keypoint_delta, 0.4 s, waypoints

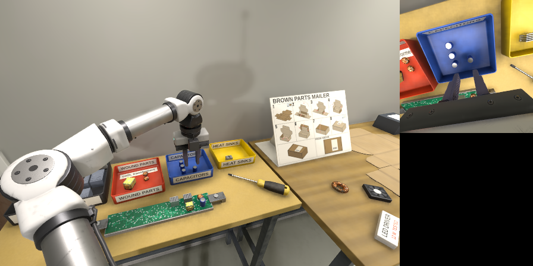R -29 410 489, 1 100 0, 96 -1 28, 31. Base. Camera 1338, 0 51 86, 100 0 0

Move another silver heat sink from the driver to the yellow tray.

R457503388500500499500500499 B500500500
